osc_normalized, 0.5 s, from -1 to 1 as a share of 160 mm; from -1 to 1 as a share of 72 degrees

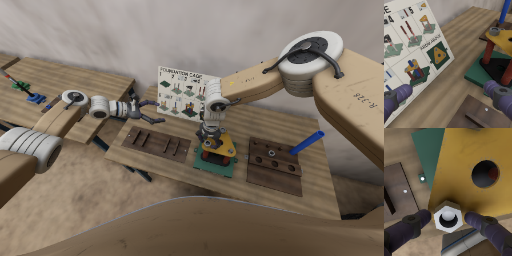R 376 -103 178, 0 0 -100, -63 -78 0, 38, tips 0 -28 146, 0 27 146. L 522 109 252, 25 -83 -50, -96 -28 0, 83, tips 0 50 146, 0 -50 146. Base. Head -5 57. Camera 87 -5 774, 54 -5 -84, -9 -100 0

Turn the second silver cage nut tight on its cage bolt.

[0.003, 0.003, 0.002, -0.002, 0.004, 0.731, 0.52, 0.000, 0.025, 0.000, 0.000, -0.021, 0.000, 0.000, 0.000, 0.000, 0.000, 0.000, 0.000, -0.31, 0.000, 0.000, 0.000, 0.000, 0.000, 0.000, 0.000, 0.000, 0.000, 0.000, 0.000]
